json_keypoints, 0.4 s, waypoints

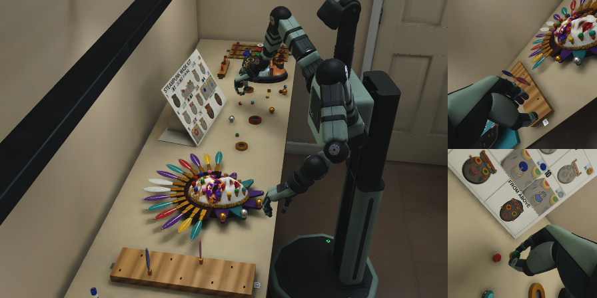R 329 -591 64, 1 -1 -100, 90 -43 2, 6, tips 12 26 104, 13 50 105, 6 38 54, -8 35 49. L 352 437 241, 0 1 -100, -98 18 0, 27, tips 13 -20 104, 18 -58 105, 3 -59 105, -10 -59 102. Base. Camera 602 1483 1249, -7 -80 -59, -99 10 -1
{"right": {"points": [327.2, -589.6, 184.4, 317.3, -585.2, 64.2, 340.3, -596.3, 64.6], "thumb": [12.4, 25.7, 104.5], "index": [13.1, 50.1, 105.5], "middle": [5.7, 37.6, 54.4], "ring": [-8.3, 34.7, 48.8]}, "left": {"points": [352.0, 435.9, 361.0, 329.1, 441.0, 241.1, 374.9, 432.6, 241.0], "thumb": [12.6, -19.6, 104.3], "index": [17.6, -58.4, 105.3], "middle": [3.0, -59.1, 104.9], "ring": [-10.4, -59.0, 102.0]}, "base": [0.0, 0.0, 0.000]}

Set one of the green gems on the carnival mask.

{"right": {"points": [371.7, -430.0, 203.0, 363.2, -428.6, 82.9, 382.7, -433.1, 83.1], "thumb": [13.2, 33.5, 102.6], "index": [14.0, 42.6, 103.8], "middle": [5.6, 37.7, 54.4], "ring": [-8.3, 34.8, 48.7]}, "left": {"points": [352.7, 436.7, 360.5, 329.9, 441.6, 240.6, 375.4, 433.3, 240.5], "thumb": [12.6, -19.3, 104.3], "index": [17.6, -58.9, 105.3], "middle": [3.0, -59.2, 104.8], "ring": [-10.3, -59.1, 102.6]}, "base": [0.0, 0.2, 0.000]}
